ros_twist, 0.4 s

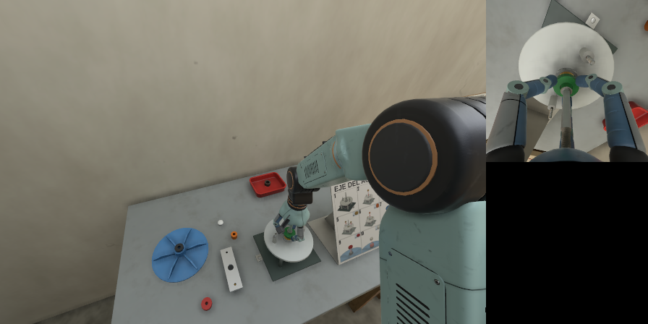R 420 -10 116, 1 0 -100, 97 23 1, 33, tips 0 -26 146, 21 12 146, -21 12 146. Base. Camera 58 200 721, 79 -9 -61, -12 -99 0

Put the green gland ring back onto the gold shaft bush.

twist: {linear: {x: 0.000, y: 0.000, z: -0.004}, angular: {x: 0.00, y: 0.00, z: 0.00}}
gripper: {position: 0.036}
thumb: {thumb_x: 0.000, thumb_y: -0.057, thumb_z: 0.025}
index: {index_x: 0.060, index_y: 0.044, index_z: 0.033}
middle: {middle_x: -0.061, middle_y: 0.041, middle_z: 0.033}
cmd_vel: {linear: {x: 0.000, y: 0.000}, angular: {z: 0.000}}
